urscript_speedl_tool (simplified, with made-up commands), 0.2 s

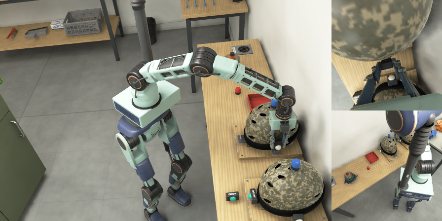R 368 1163 965, 0 100 0, 100 0 0, 37. Base. Camera 1290, -8 68 73, 99 12 0

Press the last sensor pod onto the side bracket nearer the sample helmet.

speedl(in_tool([0.002, 0.002, 0.053, 0.00, 0.00, 0.00]), a=5)
rq_move(204)
set_base([0.000, 0.000, 0.00])
